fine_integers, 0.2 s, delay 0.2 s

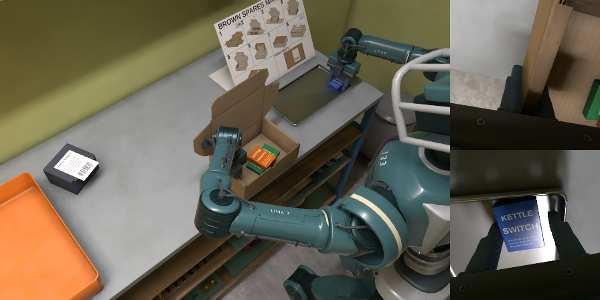R 545 -397 17, 2 1 -100, -99 -14 -2, 54. L 456 245 63, 0 -1 -100, 3 -100 1, 9. Base. Camera -76 727 1131, 46 -41 -79, -66 -76 1
54542,-39720,1679,-23508,20499,-83,5432,45590,24472,6318,31330,450,44,897,0,0,0

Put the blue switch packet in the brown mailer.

54556,-39728,1682,-23501,20489,-97,3814,45590,24455,6377,31268,457,80,414,4,22,0
